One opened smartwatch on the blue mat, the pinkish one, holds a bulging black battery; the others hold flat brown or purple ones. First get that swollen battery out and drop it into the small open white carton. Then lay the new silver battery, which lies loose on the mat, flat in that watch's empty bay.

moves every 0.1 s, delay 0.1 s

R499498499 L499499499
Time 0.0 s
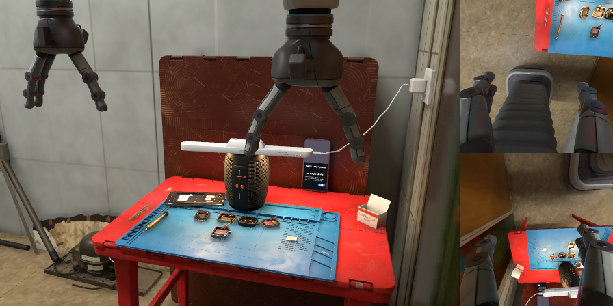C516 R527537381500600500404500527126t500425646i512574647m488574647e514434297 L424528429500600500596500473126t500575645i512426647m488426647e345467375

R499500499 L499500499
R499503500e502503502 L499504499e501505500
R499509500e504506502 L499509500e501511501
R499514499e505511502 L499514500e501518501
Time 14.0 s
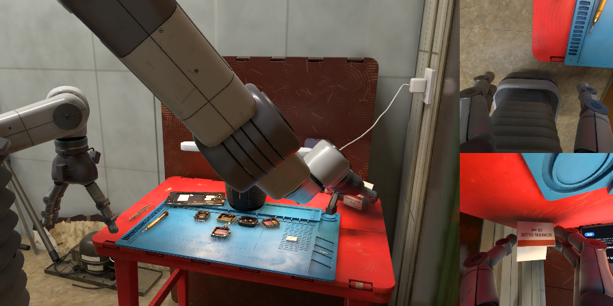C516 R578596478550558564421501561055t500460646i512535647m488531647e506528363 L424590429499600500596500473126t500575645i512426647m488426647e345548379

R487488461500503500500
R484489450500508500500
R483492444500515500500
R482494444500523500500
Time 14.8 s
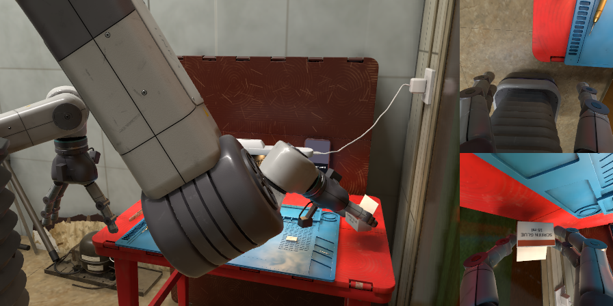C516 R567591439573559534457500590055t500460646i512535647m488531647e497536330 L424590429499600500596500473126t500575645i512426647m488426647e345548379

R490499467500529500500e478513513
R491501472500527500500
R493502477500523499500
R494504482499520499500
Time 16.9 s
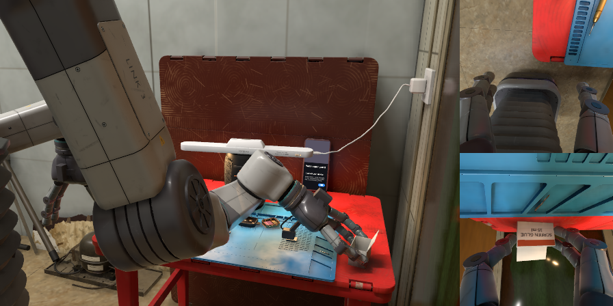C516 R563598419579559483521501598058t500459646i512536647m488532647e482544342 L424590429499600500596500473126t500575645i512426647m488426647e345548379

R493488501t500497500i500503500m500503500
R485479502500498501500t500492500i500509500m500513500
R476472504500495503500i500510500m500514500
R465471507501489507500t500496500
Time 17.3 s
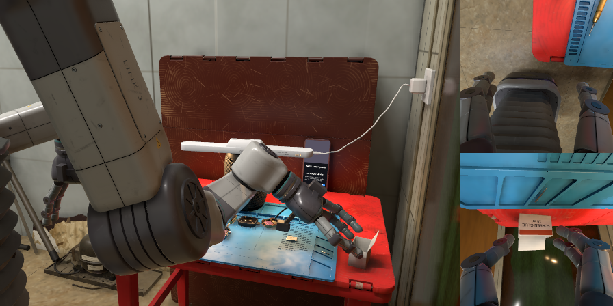C516 R559592420579560485519501598070t500453646i512541647m488539647e481545341 L424590429499600500596500473126t500575645i512426647m488426647e345548379

R457474509501483511500
R455482510500478514500t500501500
R457488511499475515500e500496475
R459494511498475515500e505495480
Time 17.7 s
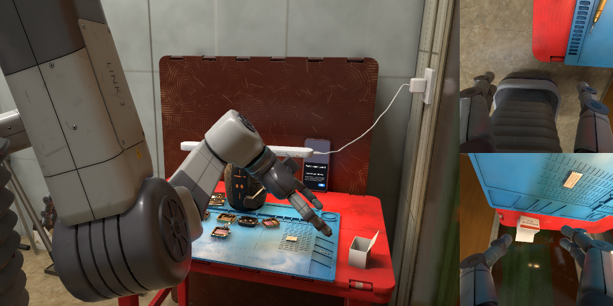C516 R539583425567574507488501599078t500452646i512547647m488547647e477545328 L424590429499600500596500473126t500575645i512426647m488426647e345548379

R460495512497475515500
R459497515495474515500
R458497518494474515500
R457498519492474515500
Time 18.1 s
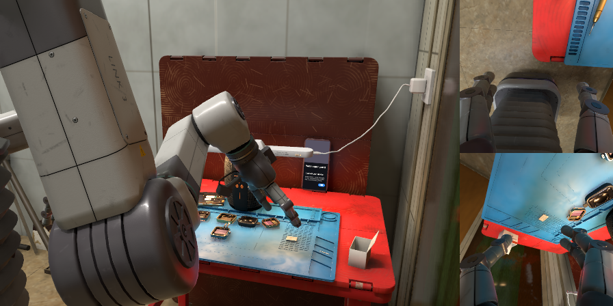C516 R524583430547586521456501590078t500452646i512547647m488547647e479543324 L424590429499600500596500473126t500575645i512426647m488426647e345548379

R457498520491475513500
R457499522490475512500
R457500522489475512500
R457500523488475511500
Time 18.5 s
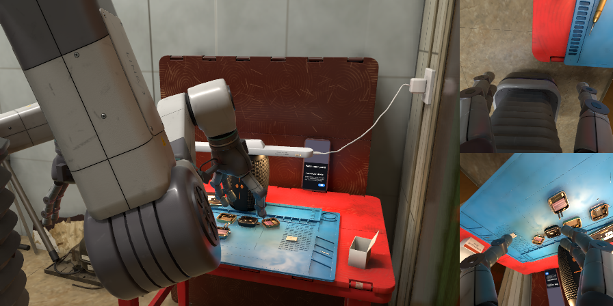C516 R505583439522595522427501568078t500452646i512547647m488547647e484543330 L424590429499600500596500473126t500575645i512426647m488426647e345548379

R458500523487476509500
R460499522488478507500
R465499519490481505500
R472499515491485504500e494500532
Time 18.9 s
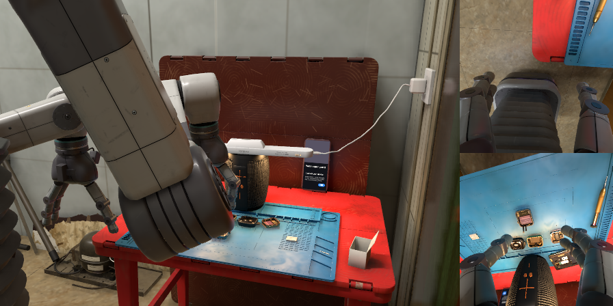C516 R488584447506599509409502540078t500452646i512547647m488547647e487542346 L424590429499600500596500473126t500575645i512426647m488426647e345548379

R478499512493488503500
R485499507496493502500
R491499504498496501500
R496499501499498501500
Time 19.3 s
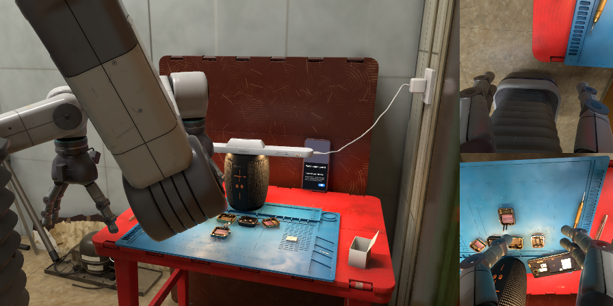C516 R480585452501600501404501526078t500452646i512547647m488547647e485542356 L424590429499600500596500473126t500575645i512426647m488426647e345548379

R498498501499499500500
hold
R499498500500500500500
hold
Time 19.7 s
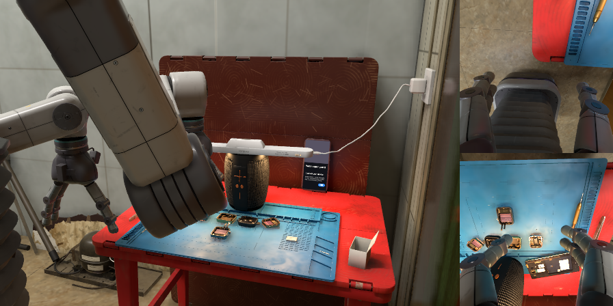C516 R479585452501600499403501525078t500452646i512547647m488547647e485542358 L424590429499600500596500473126t500575645i512426647m488426647e345548379

hold
R500500502t500506500i500494500m500495500
R501502506t500511500i500489500m500489500
R504505513t500511500i500488500m500489500
R506507517t500511500i500488500m500488500
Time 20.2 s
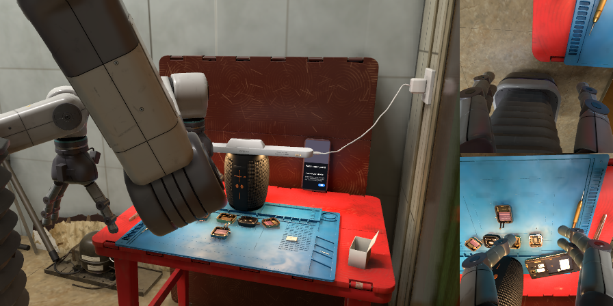C516 R480586454501600499403501525064t500459646i512540647m488540647e485542359 L424590429499600500596500473126t500575645i512426647m488426647e345548379

R506511517t500501500i500499500m500499500
R504513515t500504499i500497499m500497499
R503513510t500504500i500496500m500495500
R502511506t500505500m500495500
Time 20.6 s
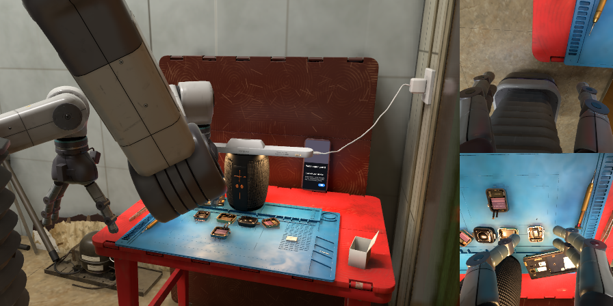C516 R482591461501600499403501525051t500465645i512534646m488534647e484540365 L424590429499600500596500473126t500575645i512426647m488426647e345548379

R501508502t500504500i500496500m500495500
R500504500t500504499
R499501500t500501500
Ri500499500
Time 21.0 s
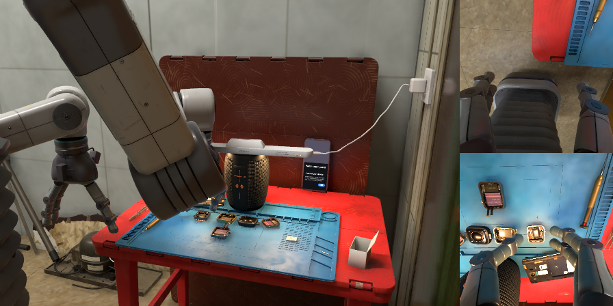C516 R483595462501600499403501525041t500471645i512529646m488529647e484540366 L424590429499600500596500473126t500575645i512426647m488426647e345548379

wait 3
R499499499
R499501499
R498503499501499500500
R498504500
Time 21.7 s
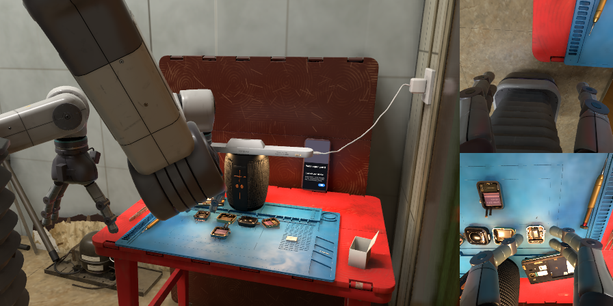C516 R483595462501600500403501525041t500470646i512529646m488528647e484540366 L424590429499600500596500473126t500575645i512426647m488426647e345548379

R499504499
R499504500
R499505499
R499503500
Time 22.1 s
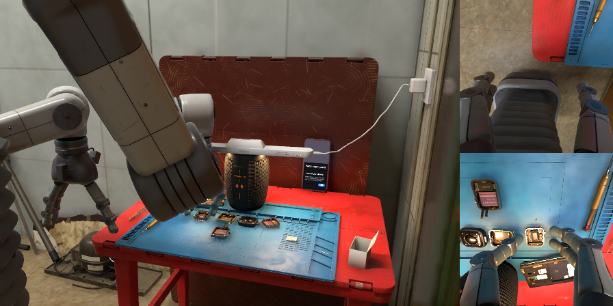C516 R482598462501600500403501524041t500470646i512529646m488528647e484540366 L424590429499600500596500473126t500575645i512426647m488426647e345548379

R499502499
R499501499
R499501499
R499501500
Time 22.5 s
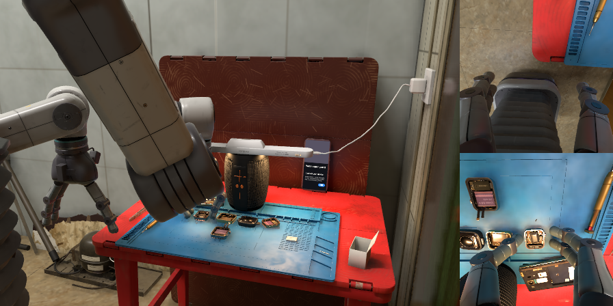C516 R482599462501600500403501524041t500470646i512529646m488528647e484540366 L424590429499600500596500473126t500575645i512426647m488426647e345548379

R499501500
R500498499
R500498499
hold
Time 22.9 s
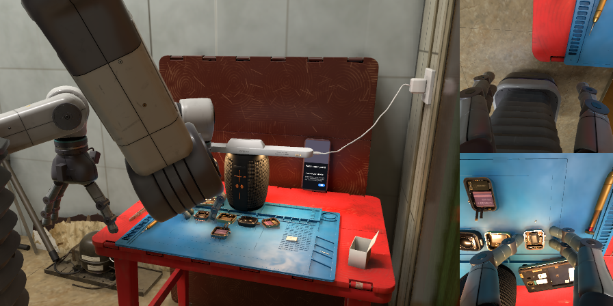C516 R482600462501600500403500524041t500470646i512528646m488528646e484540366 L424590429499600500596500473126t500575645i512426647m488426647e345548379

R499498500
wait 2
Rt500504500i500497500m500496500
Rt500505500i500496500m500495500
Rt500505500i500496500
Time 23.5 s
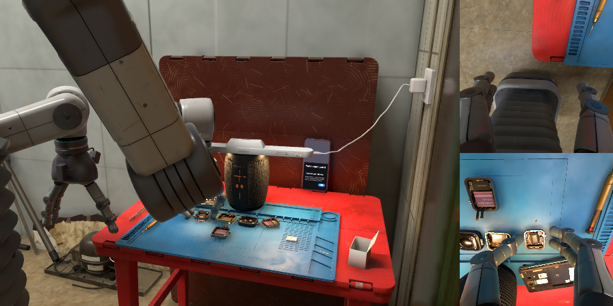C516 R482600462501600500403501524040t500471646i512528646m488527646e484540366 L424590429499600500596500473126t500575645i512426647m488426647e345548379

Rt500505500i500496500m500495500
Rt500505500i500496500m500495500
Rt500500499i500496500m500501500
R499499499t500502499i500499500m500499499
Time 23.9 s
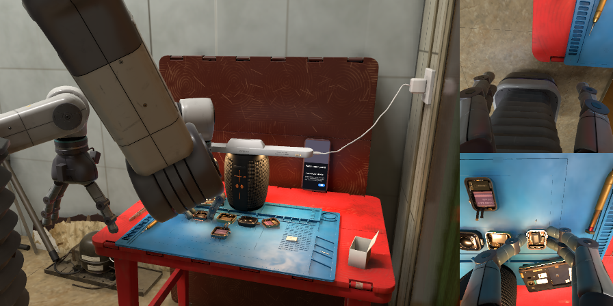C516 R482600462501600500403501524031t500476646i512524646m488523647e484540366 L424590429499600500596500473126t500575645i512426647m488426647e345548379

R499500499t500506498i500498499m500496499
Rt500509498i500497499m500494499
R500500500t500508498i500496499
hold
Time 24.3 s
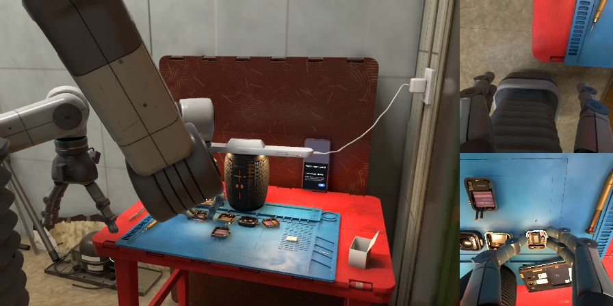C516 R482600462501600500403501524029t500477645i512523646m488523646e484540366 L424590429499600500596500473126t500575645i512426647m488426647e345548379

hold
hold
R500499499
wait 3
R499498500
R499496500
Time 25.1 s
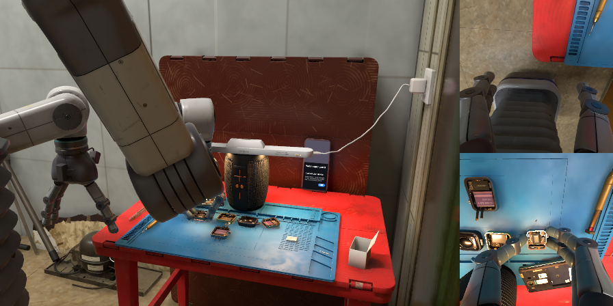C516 R482600462500600501403500524029t500477645i512523646m488523647e484540366 L424590429499600500596500473126t500575645i512426647m488426647e345548379

R499493500
R500491499
R500489499
R501483497
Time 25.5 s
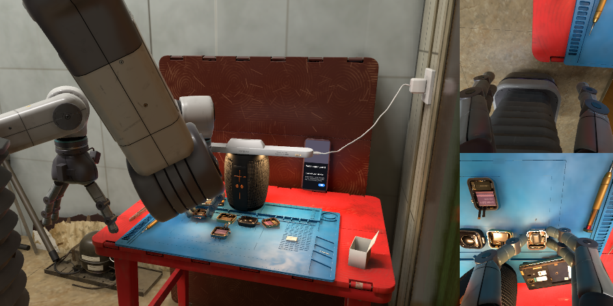C516 R482598462501600501403501524029t500477645i512523646m488523647e484540366 L424590429499600500596500473126t500575645i512426647m488426647e345548379

R502475495
R506469488502500499500
R510465482503500499500
R520468476504501499500
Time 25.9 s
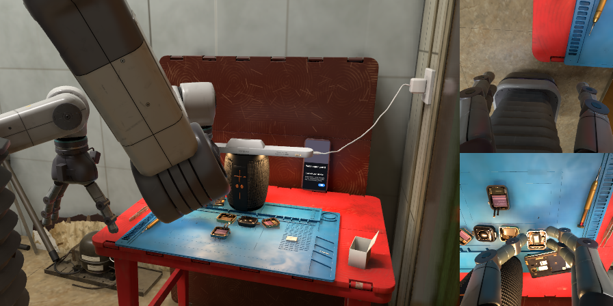C516 R484589460501600502403501524029t500477645i512523646m488523647e486540363 L424590429499600500596500473126t500575645i512426647m488426647e345548379

R531473473505502498500
R539481472506504498500
R542485474506504498500e514496467
R546488474506505498500
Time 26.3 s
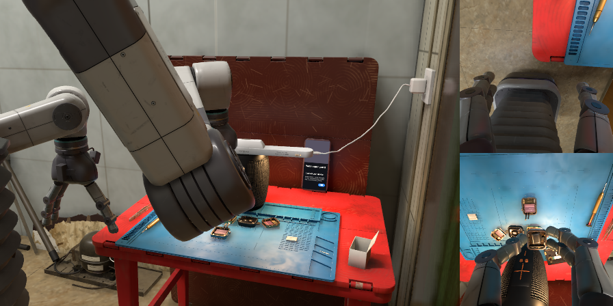C516 R496578450503600509404501527029t500477645i512523646m488523647e493539350 L424590429499600500596500473126t500575645i512426647m488426647e345548379

R546489475506505498500
R546490476507505498500
R546491476507505497500
R546491476506505497500e504493473
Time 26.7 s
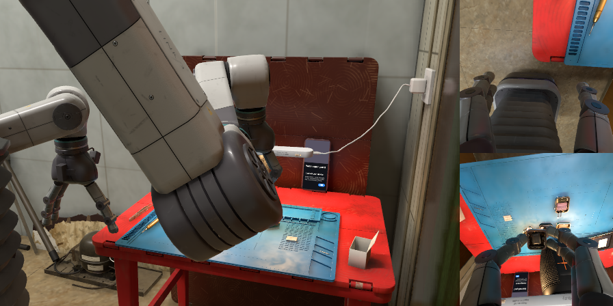C516 R515574440507598518406500534029t500477645i512523646m488523647e499536336 L424590429499600500596500473126t500575645i512426647m488426647e345548379

R547492476506506497500
R544492478506505497500
R542493479505505497500
R538494481505504497500
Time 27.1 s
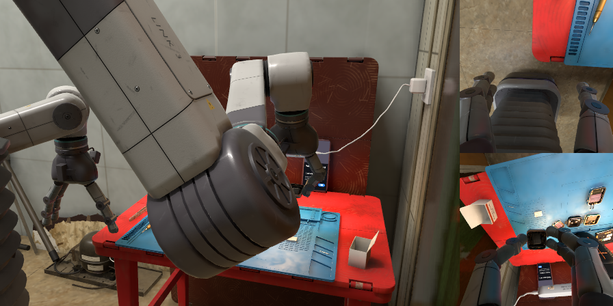C516 R535572430512596526409500540029t500477645i512523646m488523647e500533325 L424590429499600500596500473126t500575645i512426647m488426647e345548379

R531495484504504497500e498498490
R525495487503503497500
R519496490502502498500
R513497493502502499500
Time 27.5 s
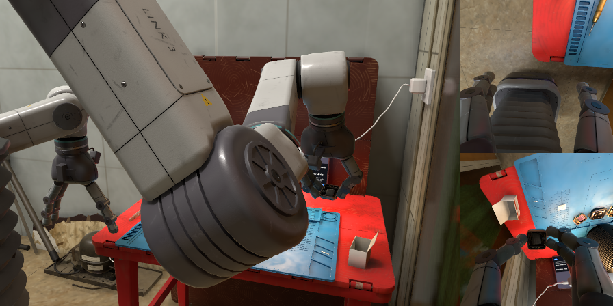C516 R549570424517594531411501545029t500477645i512523646m488523647e500531319 L424589429499600500596500473126t500575645i512426647m488426647e345548379

R508497495
hold
R500498499
hold
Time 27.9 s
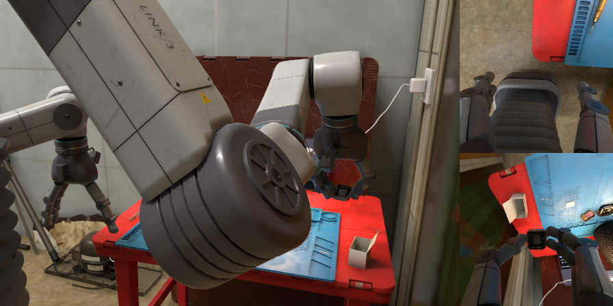C516 R554569422518593533412501547029t500477645i512523646m488523647e500531318 L424590429499600500596500473126t500575645i512426647m488426647e345548379

Rt500506499i500495499m500494498
hold
hold
R499498500
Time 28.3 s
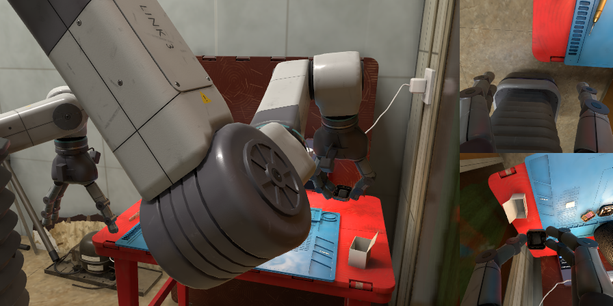C516 R553569422518593532412501547029t500477646i512523646m488523646e500531318 L424590429499600500596500473126t500575645i512426647m488426647e345548379

R499498501
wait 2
R499498499
hold
R499498499501500500500
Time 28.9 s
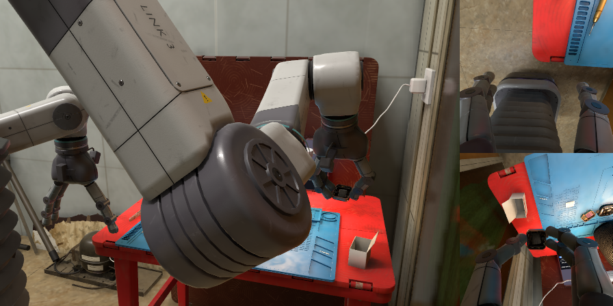C516 R553569422518593532412501547029t500476646i512523646m488522646e500531318 L424590429499600500596500473126t500575645i512426647m488426647e345548379

R500498499503500499500
R501499499506500497500
R503499499508500496500
R505499499511500494500
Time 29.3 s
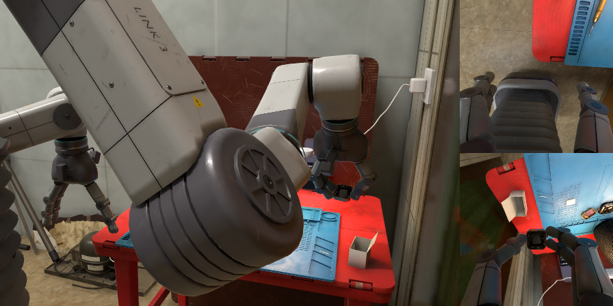C516 R554570422520590538412500547029t500476646i512523646m488522646e499531317 L424590429499600500596500473126t500575645i512426647m488426647e345548379

R506499499514500492500
R507500498516500491500
R507500498517500491500e471509487
R507501498517500491500e470509490
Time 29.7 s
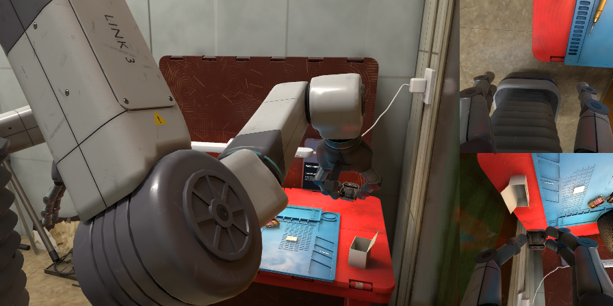C516 R557570422529579554412500547029t500476646i512523646m488522646e491534310 L424590429499600500596500473126t500575645i512426647m488426647e345548379

R507501498517500490500
R507500498517500490500
R506500499517500490500
R506500499517500491500
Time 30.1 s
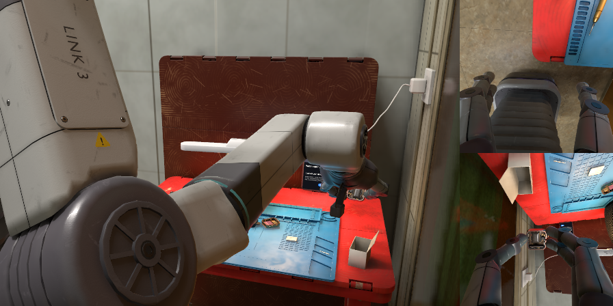C516 R561570422538559571412500547029t500476646i512523646m488522646e479536306 L424590429499600500596500473126t500575645i512426647m488426647e345548379

R506500499517500491500
R505501498517500491500
R504501499517500491500
R503500500517500491500
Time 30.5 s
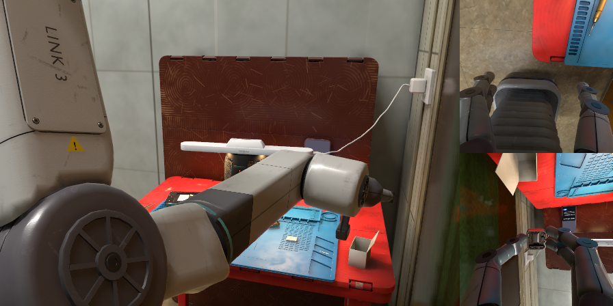C516 R563571422544535583412500547029t500476646i512523646m488522646e475536303 L424590429499600500596500473126t500575645i512426647m488426647e345548379

R502500499518500490500
R500500499517500490500
R499500499517500491500
R499499499517500491500e520496506
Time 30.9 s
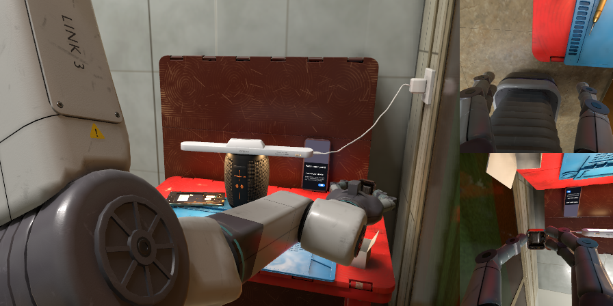C516 R564571422547508588412501547029t500476646i512523646m488522646e479534301 L424590429499600500596500473126t500575645i512426647m488426647e345548379

R500499499516500491500
R500499500514500492500
R499499500512500493500
R499499500511500494500
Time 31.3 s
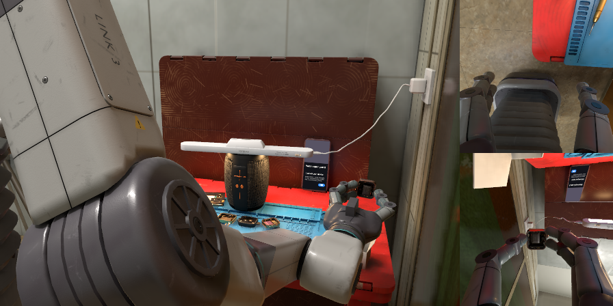C516 R565571422546483587412501547029t500476646i512523646m488522646e485533304 L424590429499600500596500473126t500575645i512426647m488426647e345548379

R499499500509500495500
R499499500508500496500
R499498500506500497500
R499498500505500498500
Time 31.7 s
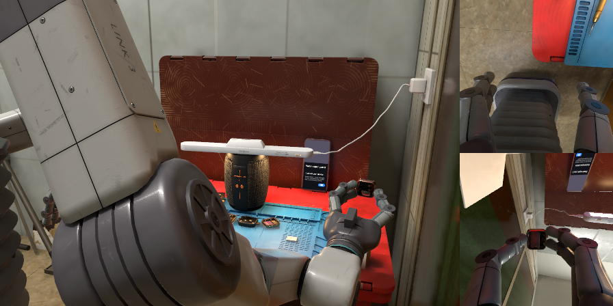C516 R565571422545470584412500547029t500476646i512523646m488522646e488535310 L424590429499600500596500473126t500575645i512426647m488426647e345548379

R499498499503500498500
hold
hold
hold
R499498500498500501500
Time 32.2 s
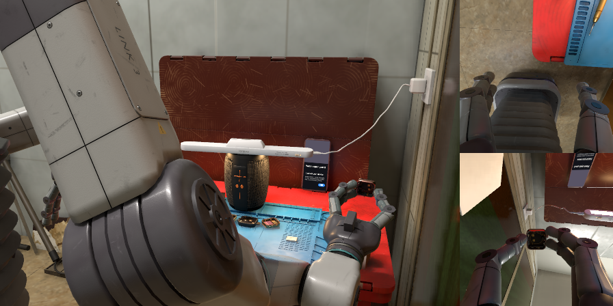C516 R564571422544466583412501547029t500476646i512523646m488522646e488536313 L424590429499600500596500473126t500575645i512426647m488426647e345548379

R497497501496500503500
R495495501491500506500e496494482
R491494502486500508500
R486493504481499510500
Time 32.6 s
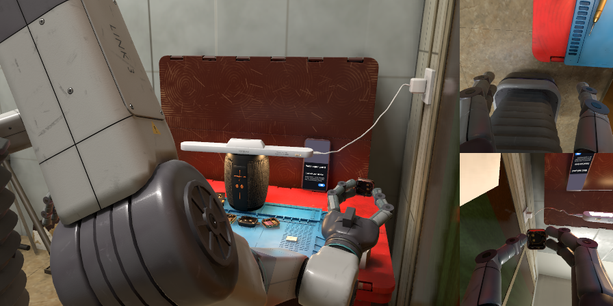C516 R564571423545473585412500547029t500476646i512523646m488522646e487535309 L424590429499600500596500473126t500575645i512426647m488426647e345548379

R480493507477498512500
R474492509474498513500
R470494511473497513500
R466496512473496513500
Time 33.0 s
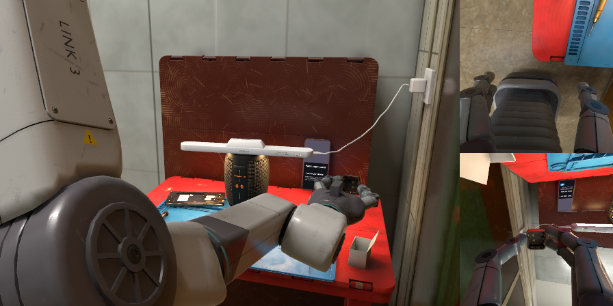C516 R556569426545509589411500545029t500476646i512523646m488522646e473536301 L424589429499600500596501473126t500575645i512426647m488426647e345548379

R462497514473496513500
R457499515472496513500
R454500517472496513500e494512531
R450501519473496512500e504511534
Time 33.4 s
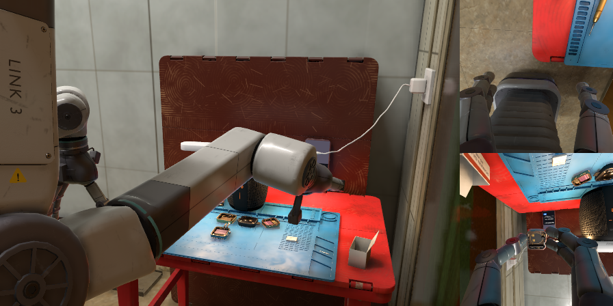C516 R540570431535549580408500540029t500476646i512523646m488522646e458543311 L424590429499600500596500473126t500575645i512426647m488426647e345548379

R446502521472495511500e512510538
R444504522472494511500e517509542
R442504524471494511500e519508551
R442507525471494510500e516505558
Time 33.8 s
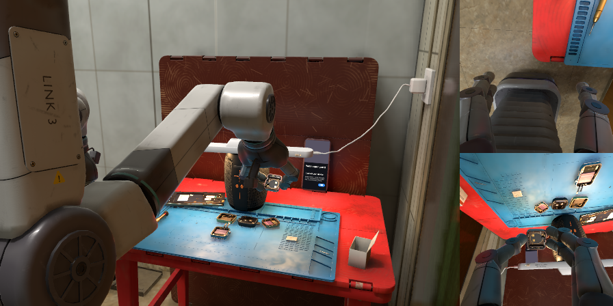C516 R519572439520580556406500534029t500476646i512523646m488522646e460547326 L424590429499600500596500473126t500575645i512426647m488426647e345548379

R443510526471494509500e510502563
R445513528473494508500e504498564
R451516528476495507500e498495561
R463522527482497505500
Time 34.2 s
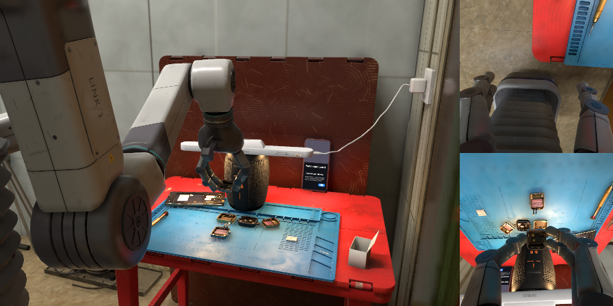C516 R495577449506598521404500527029t500476646i512523646m488522646e464548350 L424590429499600500596500473126t500575645i512426647m488426647e345548379

R475527524489498503500
R484530518494499501500
R490528512497500501500
R495524507
